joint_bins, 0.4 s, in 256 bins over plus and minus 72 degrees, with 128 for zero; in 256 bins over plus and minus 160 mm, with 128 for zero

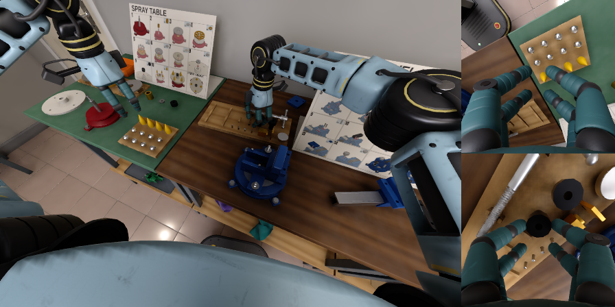R joints 101 2 -106 55 -72 84 19, 556 2 54, 0 0 -100, -85 -53 0, 29, tips 19 -21 131, 19 24 131, -19 22 131, -19 -24 131. L joints 106 77 -81 111 -77 112 89, 400 350 181, 0 0 -100, 62 79 0, 16, tips 19 17 131, 19 -16 131, -19 -16 131, -19 16 131. Torso joints 616. Base. Camera 124 15 454, 55 10 -83, 19 -98 0

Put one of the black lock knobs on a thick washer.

128 128 128 128 128 128 128 29 128 131 127 128 123 127 128 123 126 128 134 126 128 128 128 128 128 128 128 37 128 128 128 128 128 128 128 128 128 128 128 128 128 128 128 128
